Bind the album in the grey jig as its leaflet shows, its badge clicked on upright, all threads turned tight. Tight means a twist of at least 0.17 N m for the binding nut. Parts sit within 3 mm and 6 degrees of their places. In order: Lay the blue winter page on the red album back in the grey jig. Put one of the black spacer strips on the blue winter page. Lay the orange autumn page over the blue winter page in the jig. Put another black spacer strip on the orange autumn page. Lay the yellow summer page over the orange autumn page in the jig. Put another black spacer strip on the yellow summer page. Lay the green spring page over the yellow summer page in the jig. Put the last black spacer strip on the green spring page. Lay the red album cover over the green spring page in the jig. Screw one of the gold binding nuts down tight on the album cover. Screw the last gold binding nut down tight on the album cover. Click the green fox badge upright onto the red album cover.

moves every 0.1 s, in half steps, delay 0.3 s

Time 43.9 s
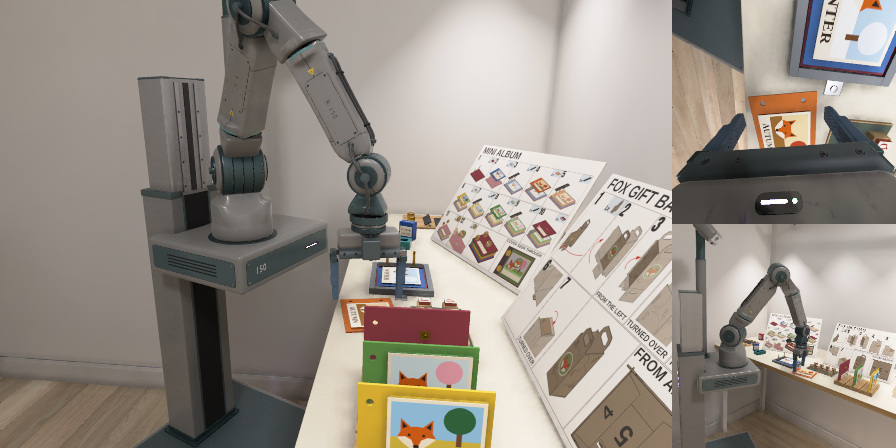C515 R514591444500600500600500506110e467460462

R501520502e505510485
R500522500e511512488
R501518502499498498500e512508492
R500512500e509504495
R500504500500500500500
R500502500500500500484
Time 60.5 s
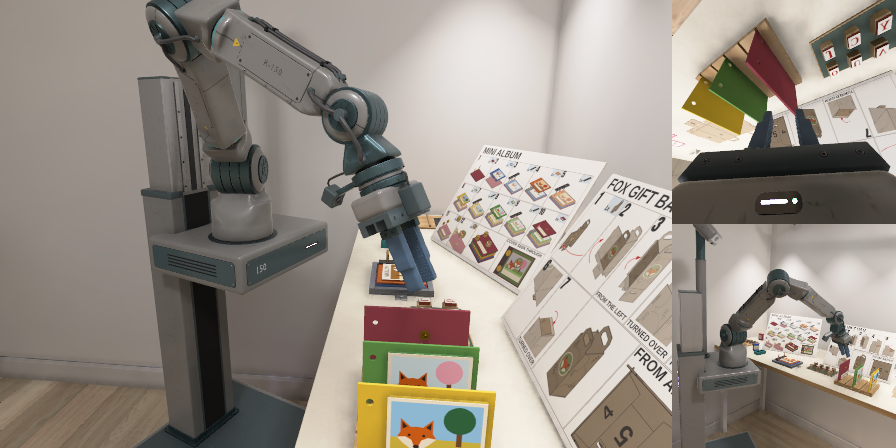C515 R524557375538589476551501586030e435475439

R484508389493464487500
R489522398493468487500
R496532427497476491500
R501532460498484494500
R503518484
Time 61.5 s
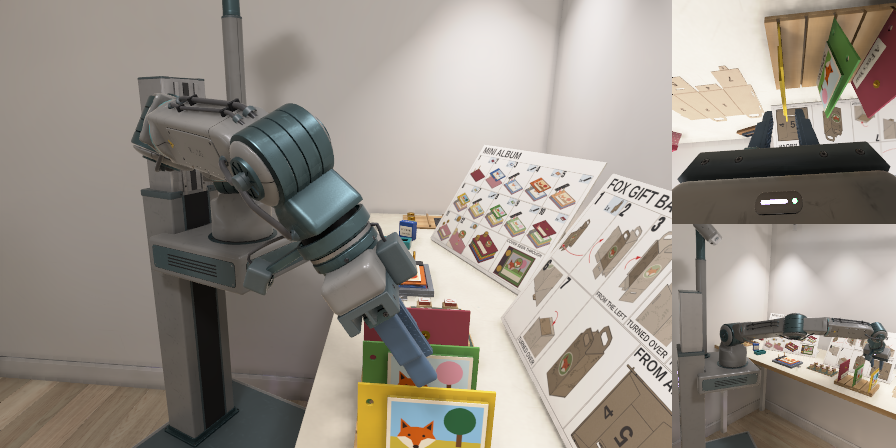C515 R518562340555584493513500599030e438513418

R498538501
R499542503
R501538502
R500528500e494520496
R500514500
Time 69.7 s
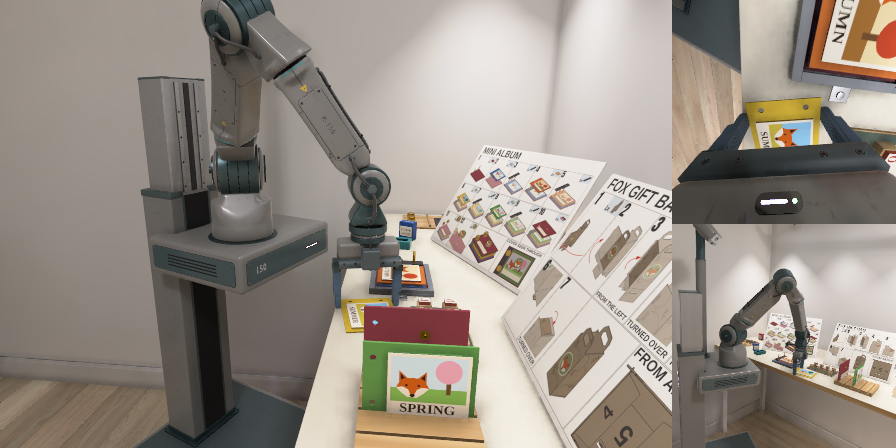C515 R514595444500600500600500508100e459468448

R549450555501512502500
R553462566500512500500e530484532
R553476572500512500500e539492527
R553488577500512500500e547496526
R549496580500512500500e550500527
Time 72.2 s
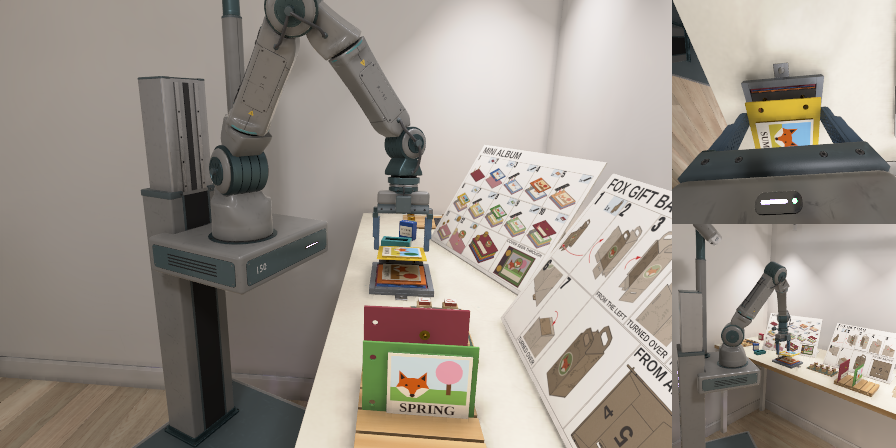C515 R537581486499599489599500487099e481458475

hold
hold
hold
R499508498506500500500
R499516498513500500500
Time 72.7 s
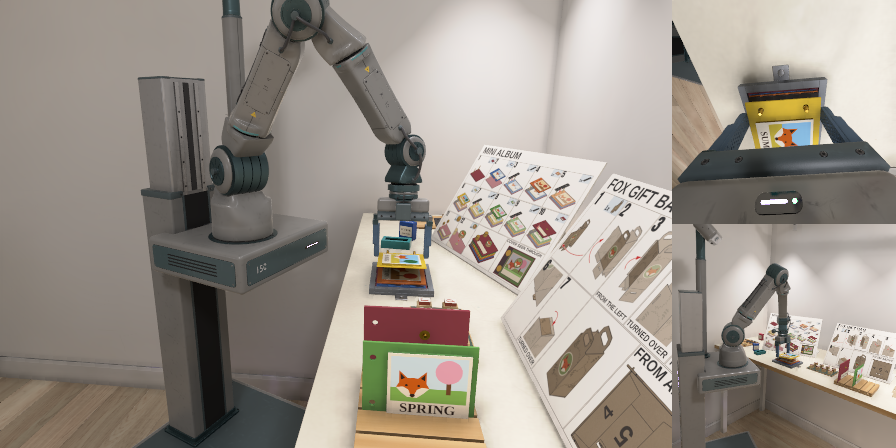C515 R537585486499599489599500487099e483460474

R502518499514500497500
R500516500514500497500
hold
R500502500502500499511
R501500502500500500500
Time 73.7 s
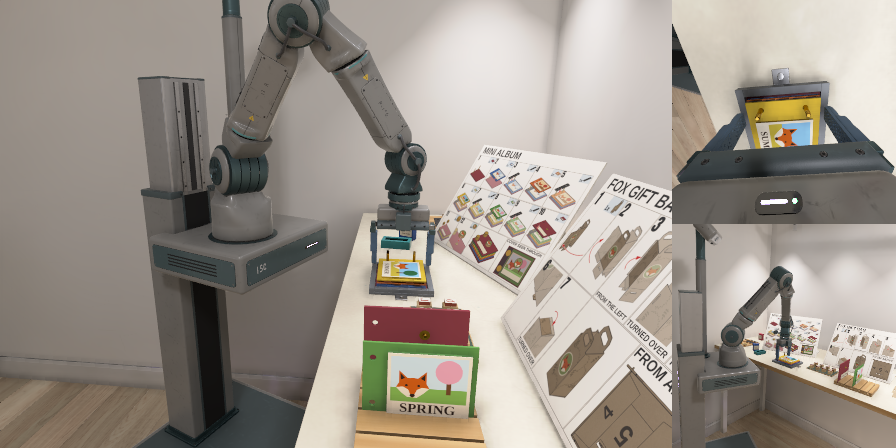C515 R537589485500600500599500487110e483463467

R519452519499488490500
R542454540495478480497
R562458567493468473500
R574462589492462467500e508482548
R574464603496458463500
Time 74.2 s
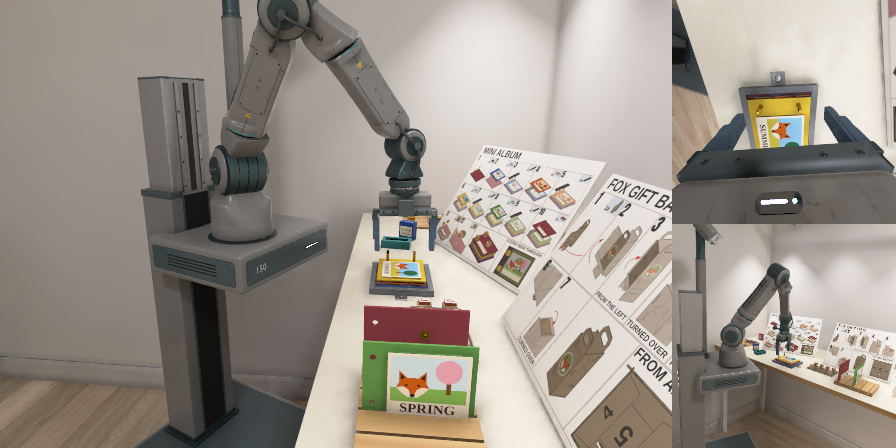C515 R540580488505600499600495493110e478460469

R568464608496458465500
R557464614496460470500
R547466617498460475500e517496543
R540468620498458484500e526506525
R532472620496460489500e534512520
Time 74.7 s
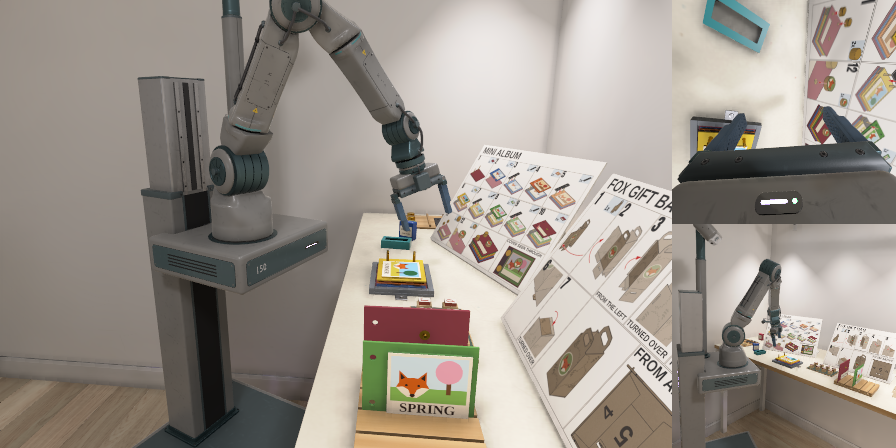C515 R558570514535594501589466530107e480455484

R526480627495460491500
R524486627495460491500
R523500625494460494500
R524516623491460499500e583552526
R529534617487460511500
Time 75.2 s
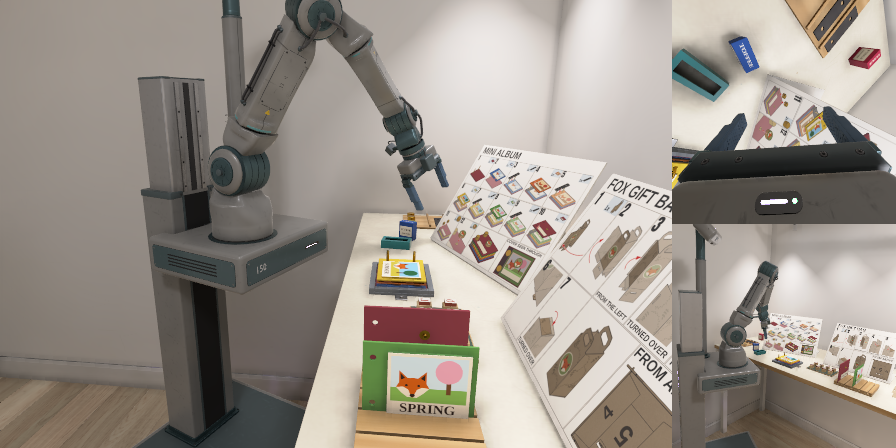C515 R568563548545589513566458562107e489456492

R533548607481460519500
R536564597476458528500
R537572587473460533500
R537574568475464532500
R534566549478468529500e554620587
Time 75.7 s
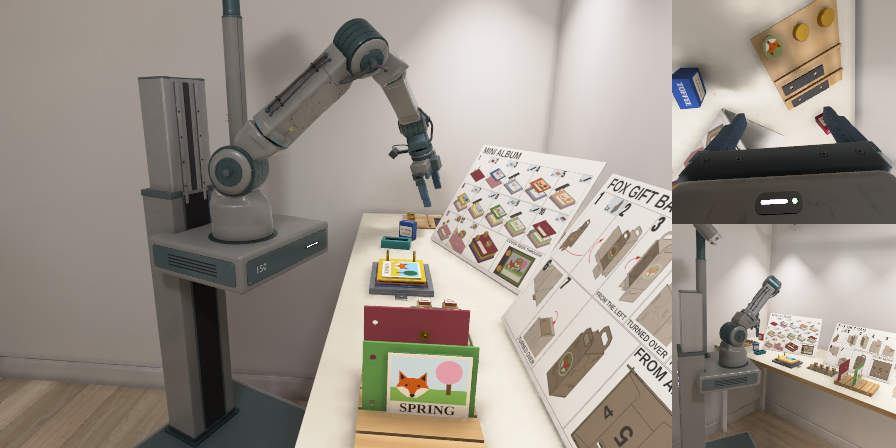C515 R576571580530594516541472587107e513474502

R525548529485476522500e530592568
R515532514492486513500e515558543
R508512504495494504500
hold
hold
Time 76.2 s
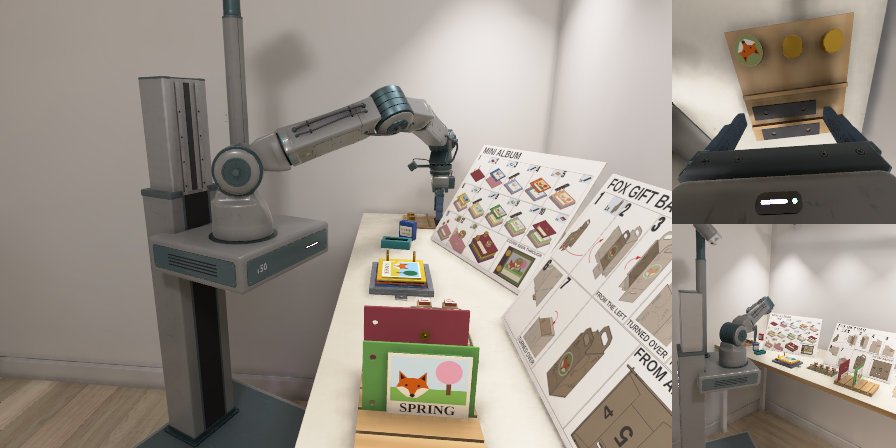C515 R584589594500600501517499599107e532508526

hold
R500500500
R500502500
R501510497
R501518497
R501522497503500501500
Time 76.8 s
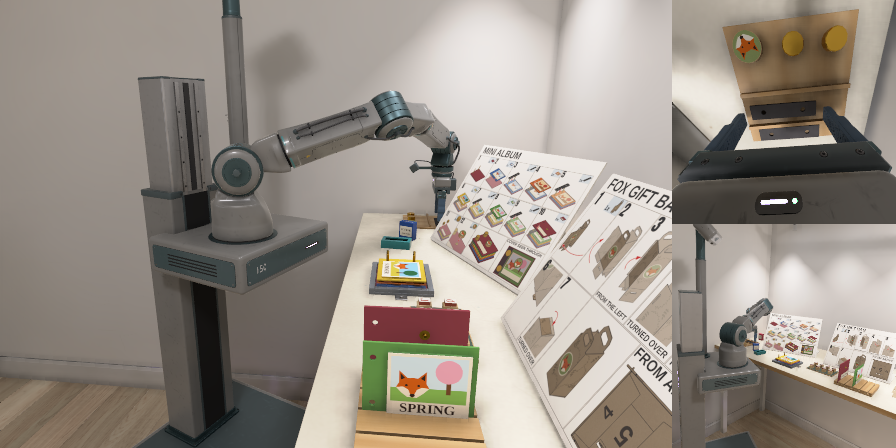C515 R584589594500600500516500599107e532509527

R500520500
R500512500500500500500
R500504500499500498487
hold
hold
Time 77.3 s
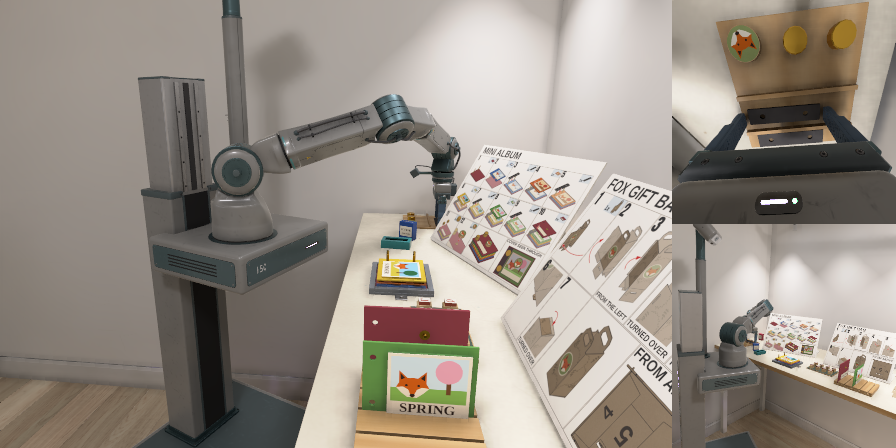C515 R585594594500600501516500599107e533512527

hold
R500498500
R500478500
R500452500502502499490
R494430494509514488500e485440463
R485420482517526475500e471406430
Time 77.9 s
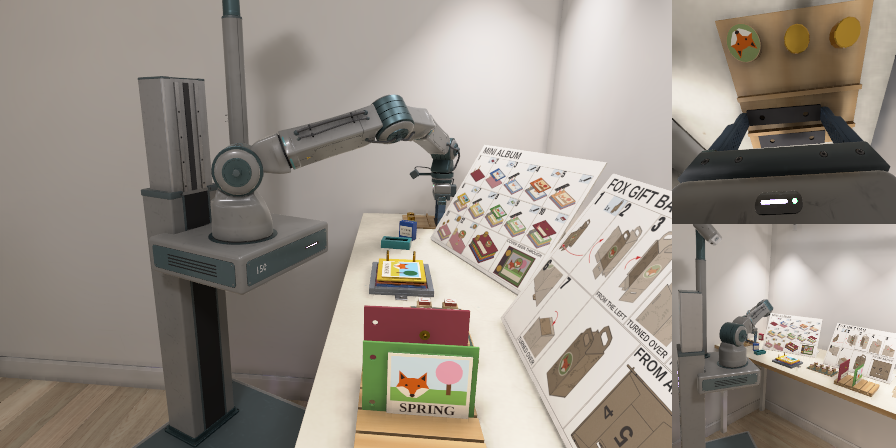C515 R585594594500600500516500599100e533511527

R475412458524536466500e446376407
R463414437530544464500e419360401
R456430416529546469500e401366412
R452452400526544476500
R453476389521542488500
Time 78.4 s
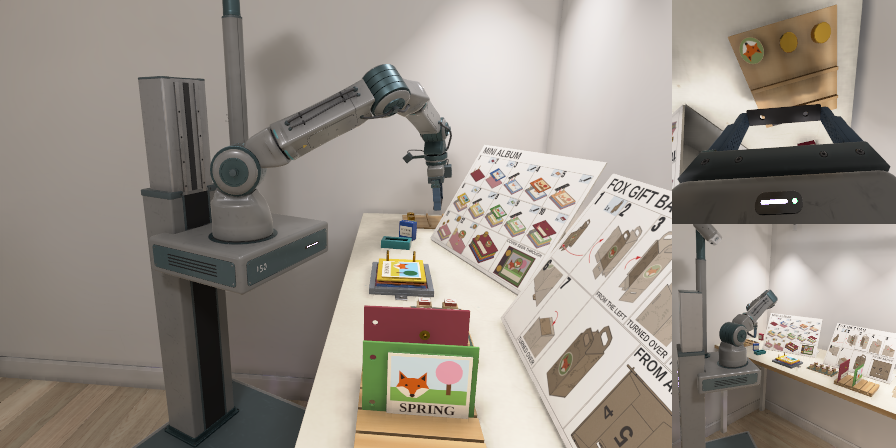C515 R582575590518598510532485594099e526491514

R453490385515544499500
R454502381511544507500e424450470
R454512381508544512500e436464468
R454520381507544513500e443472476
R452524381505544513500e450478479
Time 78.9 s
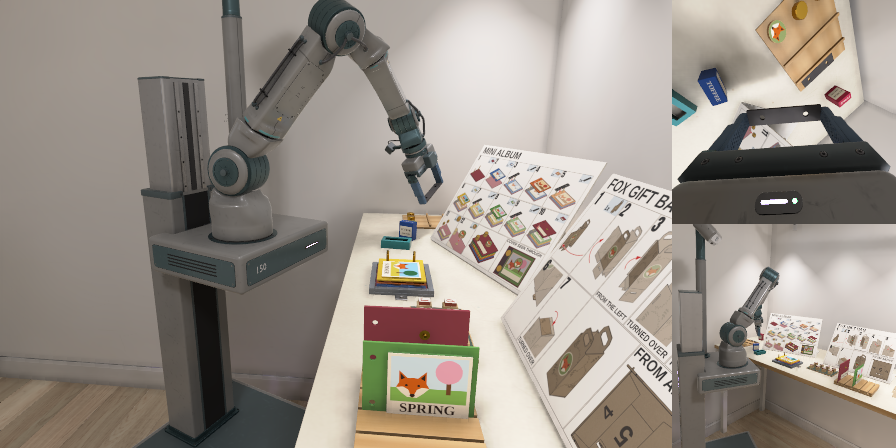C515 R569563559543589517564457564099e494459496

R449528384503544520500e463488468
R445532386502544529500e477500457
R441534387501546534500e487510450
R441534392500546536500
R443534399502542535500
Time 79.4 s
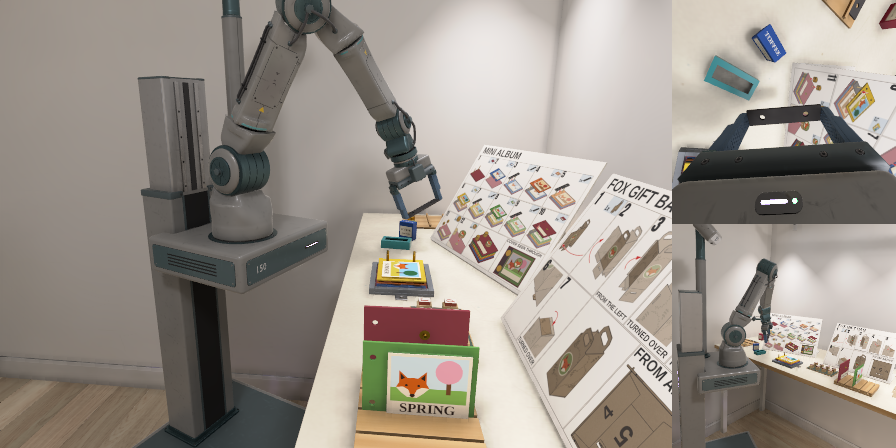C515 R556569530536593507587464533099e483454490

R450532412502536531500
R462524435502526523500e502516463
R478516461501516515500e503514473
R491508482500508506500e502508489
R498502494e501502497
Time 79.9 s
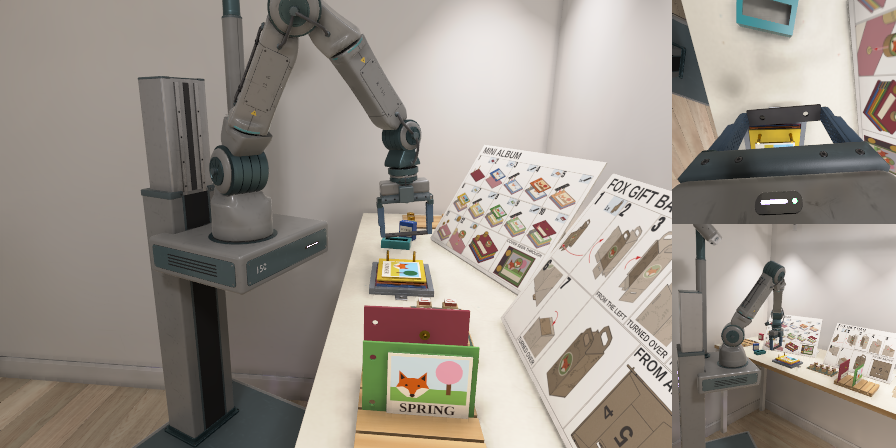C515 R541578502506600500600494494099e480457476

hold
hold
R499500485494502500500
R496500470490502501500
R494502466488502502500
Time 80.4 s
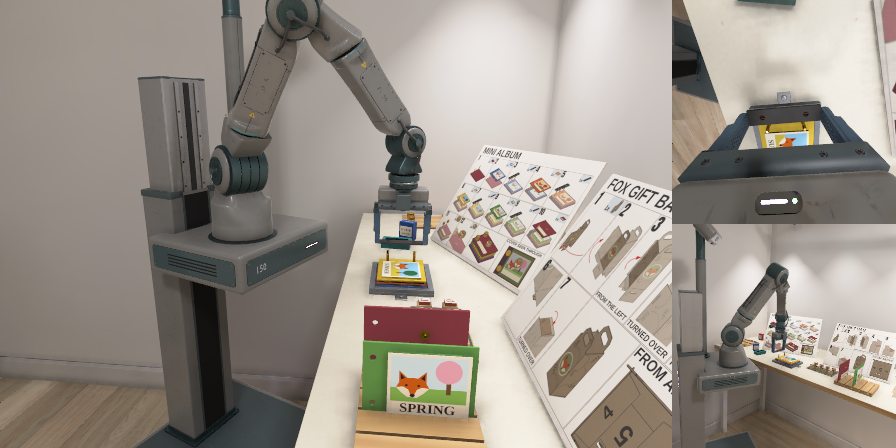C515 R538580496500600500599500487099e481459473

R496502470488502502500
R497502480
R500500487
R499502492
hold
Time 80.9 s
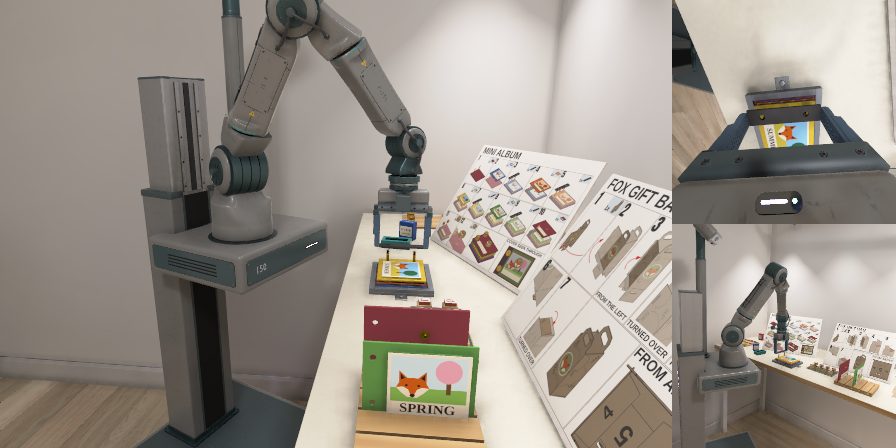C515 R537581490499600492599500485099e481458475

R500508500
R501514502
R501520502
R498520501e513512489
R497512499
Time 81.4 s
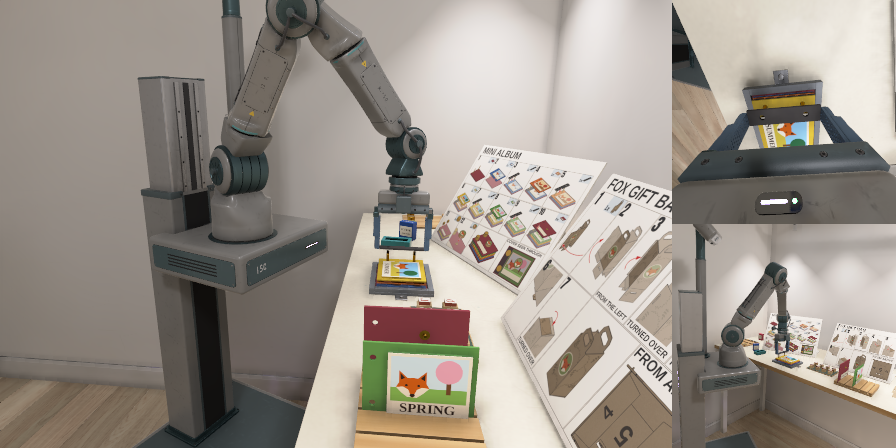C515 R537582488498600491599500485099e481459475

R499504498
hold
hold
R500504500506500498500
R500510500510500499500
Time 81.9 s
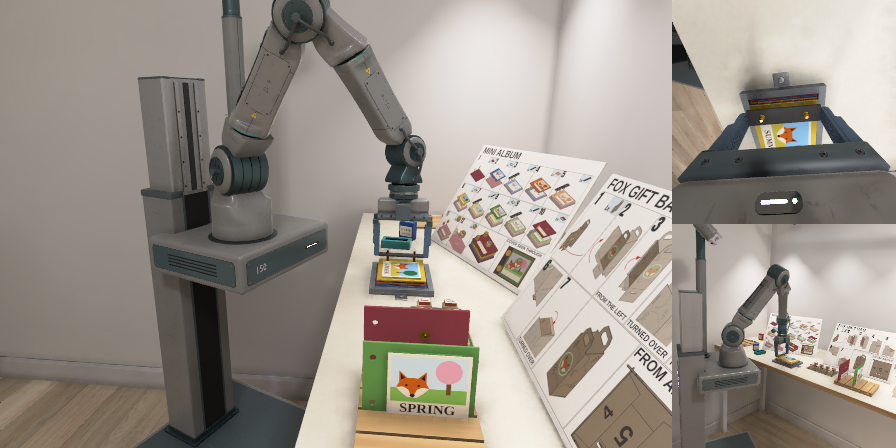C515 R537585488499600492599500485099e484461473

R500514500512500498500
R502512499510500499500
R500506500
R500502500502500499510
hold
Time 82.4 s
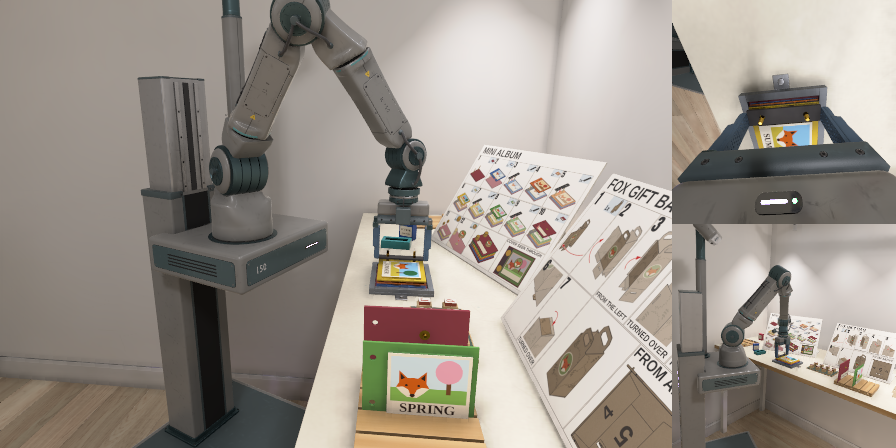C515 R537588488500600498599500485099e483463468

hold
hold
R500496500
R500478500
R502460495497496499500
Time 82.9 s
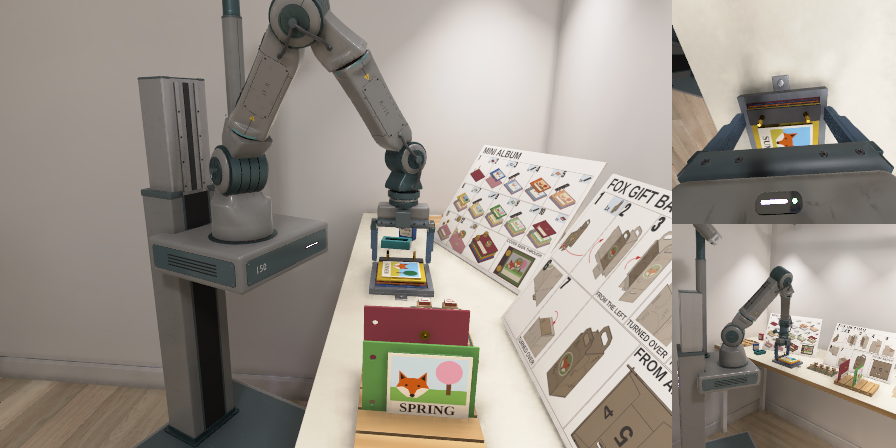C515 R537588488500600500599500485109e483463468

R508456469494486494500
R515460440488476491488
R522468405480468486500e462488494
R525476383475464483476
R520480370471462483500
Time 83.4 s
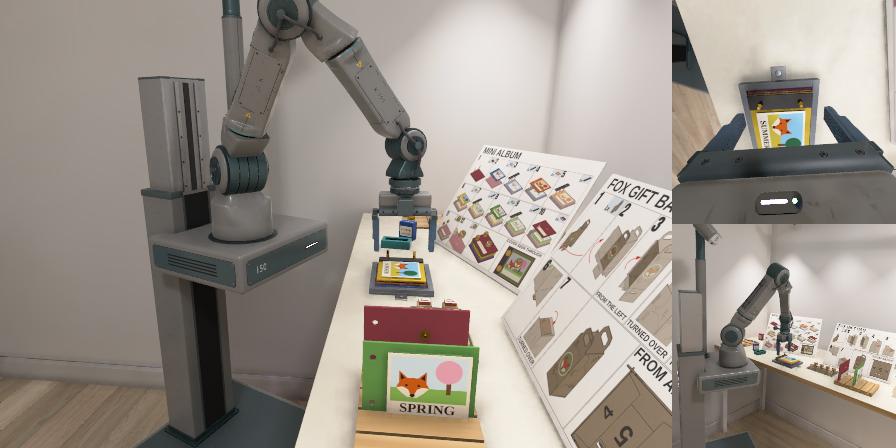C515 R538580483503600496600497492109e478459470

R513478368466460482488
R505476371466460487500e468490499
R497474372468462492488
R492472374472462499500
R486468376476462504488
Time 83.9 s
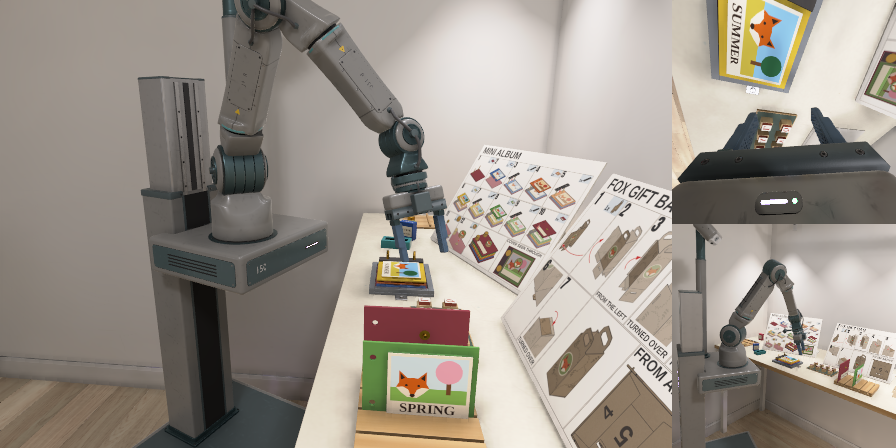C515 R543573451522594475594485529073e469456469

R478466378481460507500e446514455
R475466380485460505488e433522443
R469466382489460504500e421534432
R468468386492458507493e411552421
R465472389501456508500e406580408
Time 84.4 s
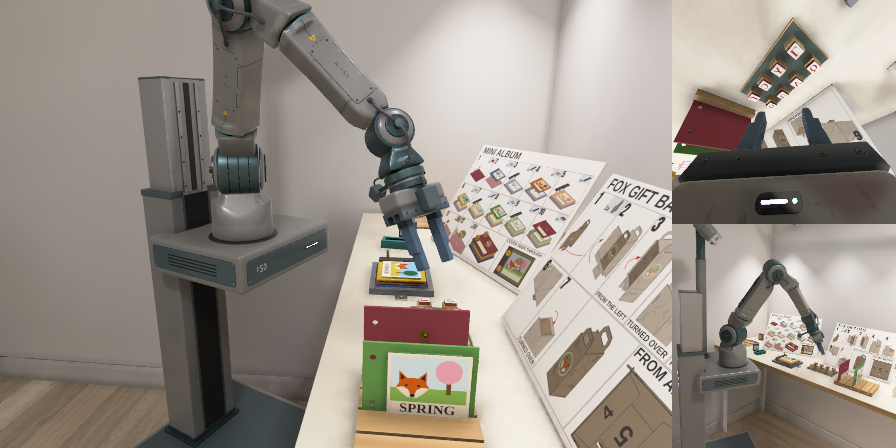C515 R539565417532588465577497564038e458457462

R461476391509456507500e412600406
R460480391506456500500e424604417
R461486391499458492500e439604430
R463500390496458489500e455608439
R469516399495460487500e474608445
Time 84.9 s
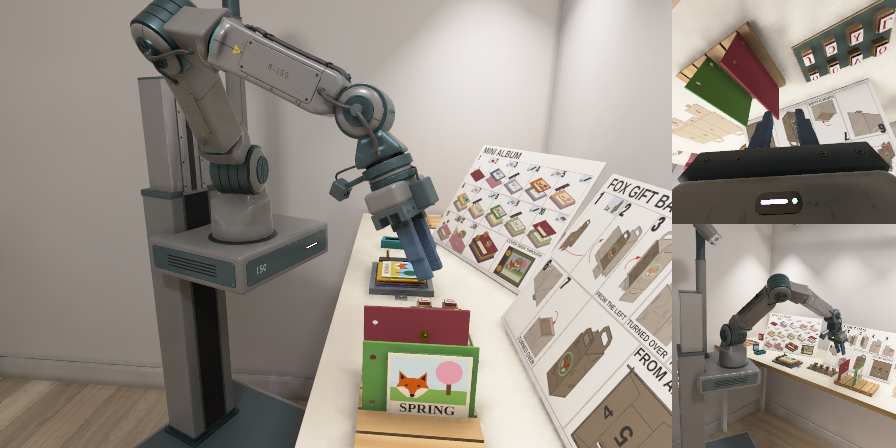C515 R529557386538590479547501588030e434475439

R479528429496470489500e486586460
R489532463497480492500
R498520488497490497500
hold
R500500500
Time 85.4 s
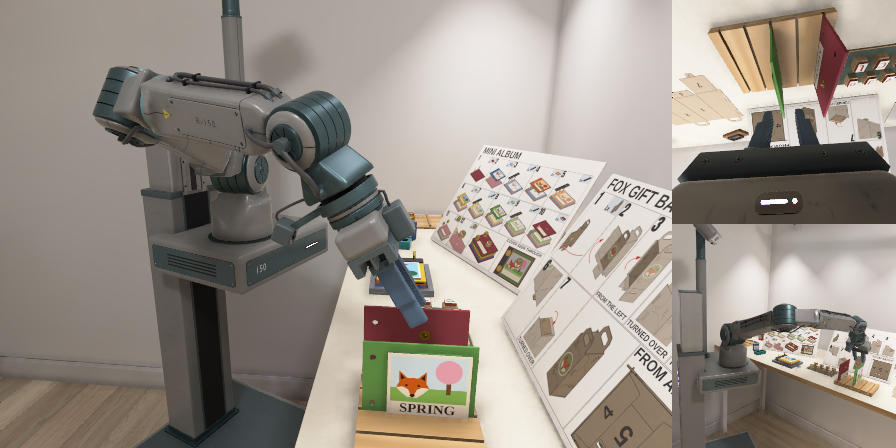C515 R520560361552585493515499599030e424503424

hold
R500502500
R501510502
R501524502
R500538500
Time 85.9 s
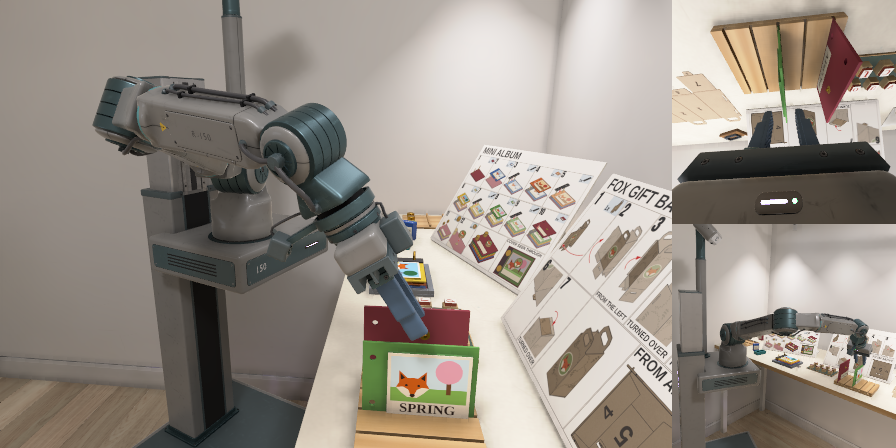C515 R520562360553585493513500599030e423506422

R500542500
R501536502
R500528500
R500516500
R500504500500500500470
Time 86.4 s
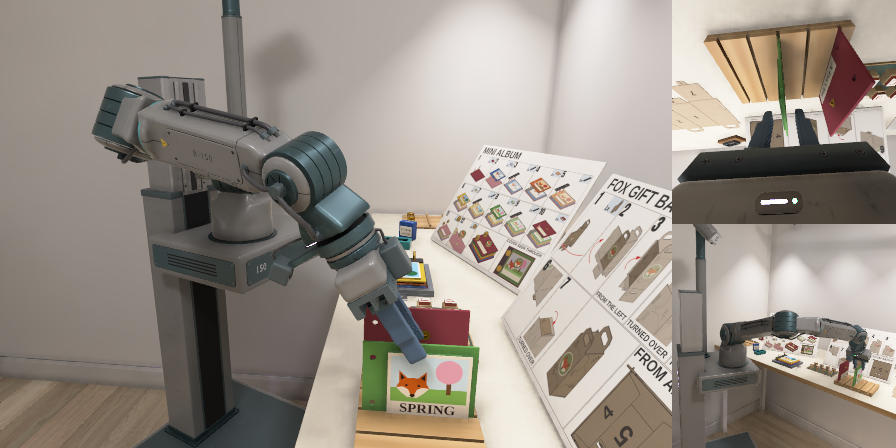C515 R520571361552585493513500599030e423510421

hold
hold
hold
R501496502
R501478502
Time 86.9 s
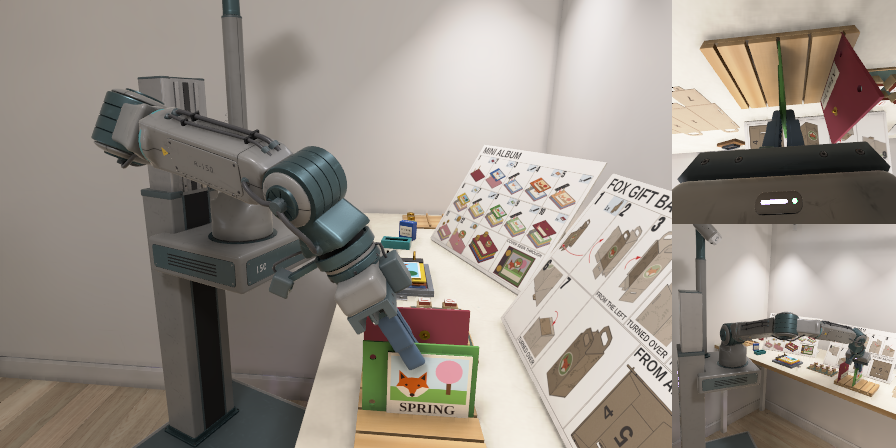C515 R520573360552585493513500599006e423511421

R500454500e503486503
R500424500e503474509
R499404498e507462513
R500396500e510456516
R503402503498502501500e512454517
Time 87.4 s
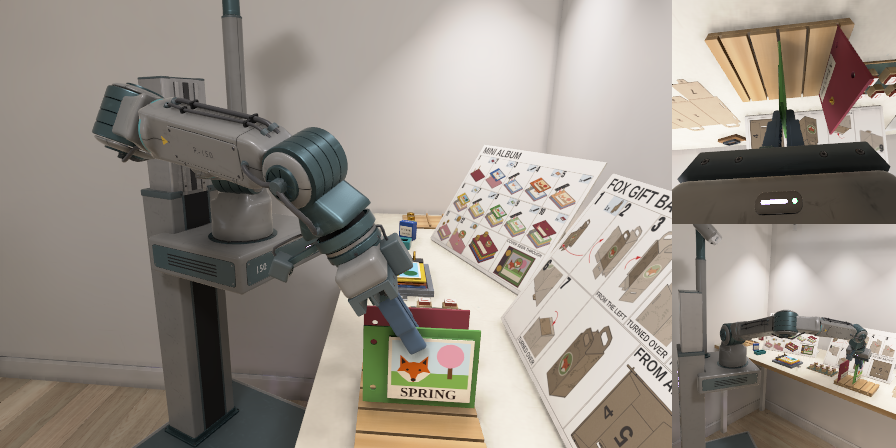C515 R520567360552585493513500599006e423509421

R515422518494512502500e507442525
R530444536488524502500e503424539
R541464556483534506500e513404555
R547480573481538507500
R546494583482540509500
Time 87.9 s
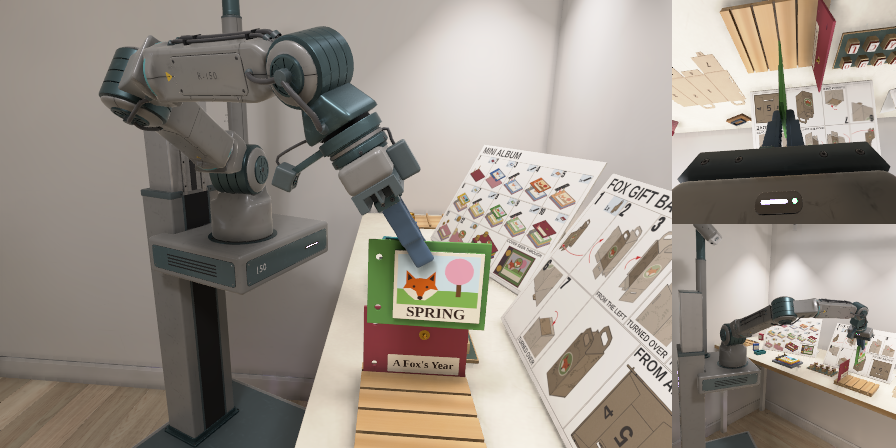C515 R523541364550585484522505597006e425491429

R539506588484540510500
R529518589484540510500e590410598
R519528589483542512500e591432591
R507536591484542514500e586454576
R498542590486542514500e576474554
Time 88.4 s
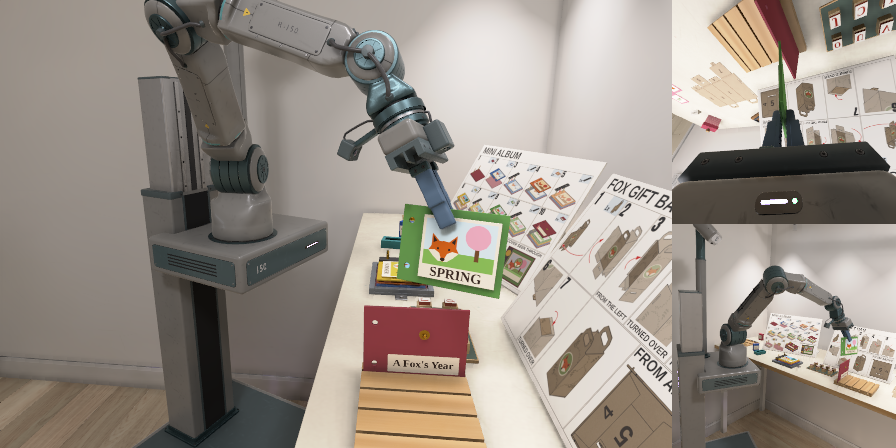C515 R534539384535583457551522583006e437467447

R483548584488542515500e568492531
R474554581489542517500e564506513
R465558580487540517500e564516501
R460562578490540519500
R452566574492542520500
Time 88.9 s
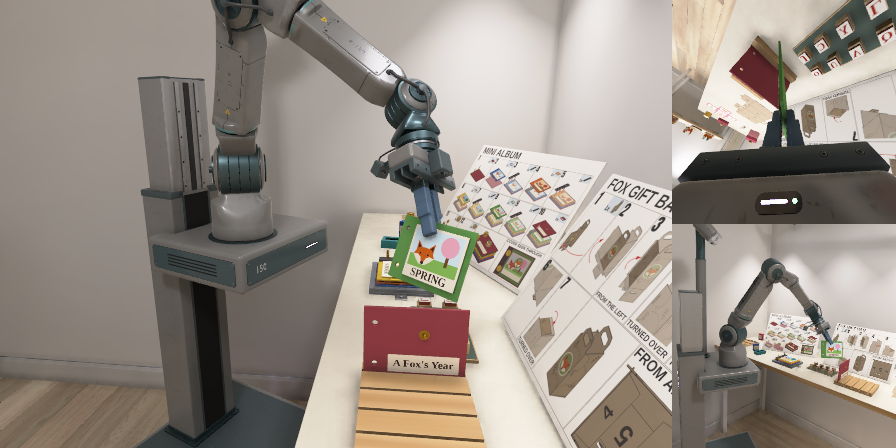C515 R533552410500578437575542551006e463457465

R451568570494542519500
R450570564494540519500
R454568556496536518500e568558470
R469556538499528515500
R482540521501520510500
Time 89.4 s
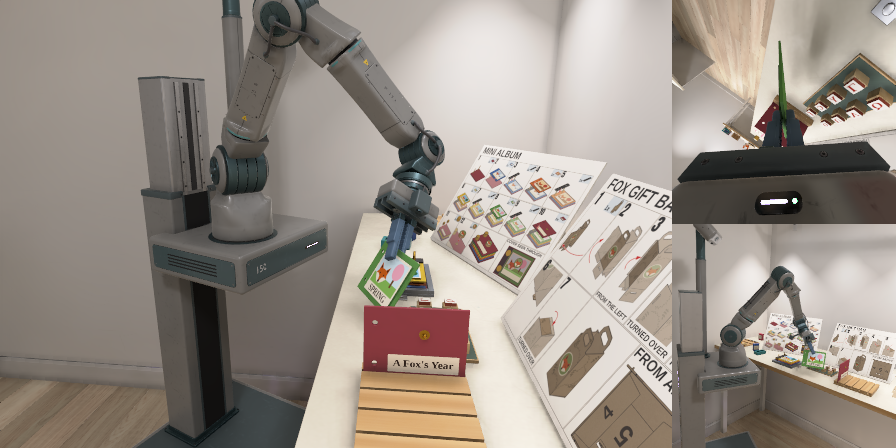C515 R522568428467570436580556521006e478463463

R493522509
hold
R500500500500500500500
hold
R500500500500500500540
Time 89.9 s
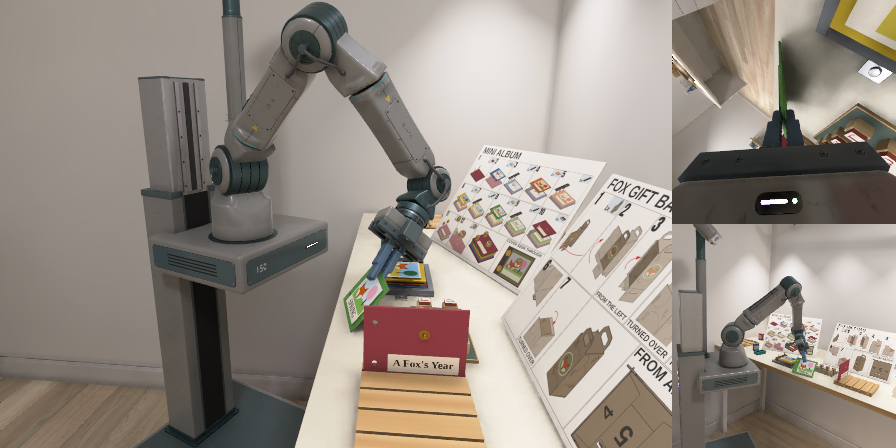C515 R516579435449565444576564505006e490474457

R499500498500500500540
R499500498500500500540
R500500500500500500512
hold
hold
R500500500500500500535
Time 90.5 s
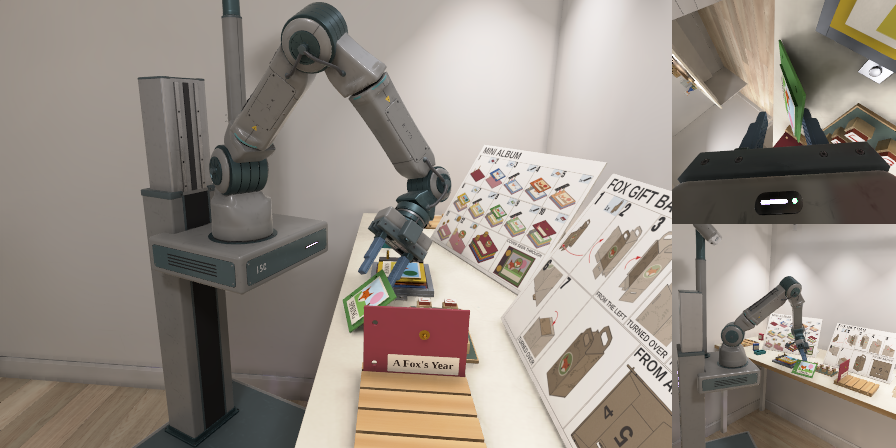C515 R516579435449565444576564505048e490475457

R506510500
R513518502500500500524
R515518507
R515508514
R514494514506502492500
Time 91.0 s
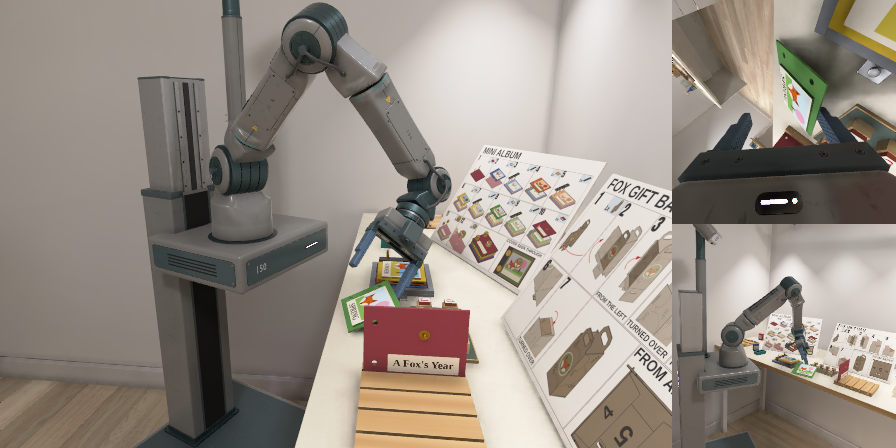C515 R517580435449565444576564505091e491475457

R508486512514506485500
R501486510522508477500e445470490
R497496510524508472500
R493508509524508472500
R489518510524508472500
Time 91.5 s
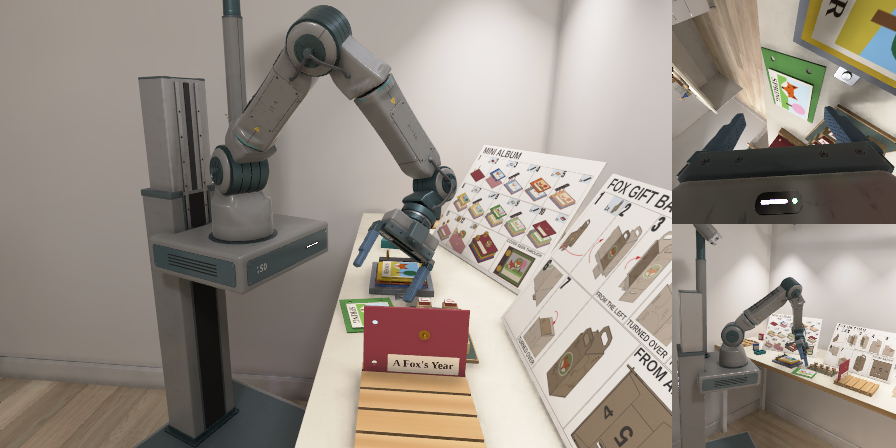C515 R520581438452570448580560506110e491475457

R487522511526510472500
R486522509526510472500e437490478
R487522511526508472500e436496476
R489522510524508472500e437498478
R489520510524510472500e436502476
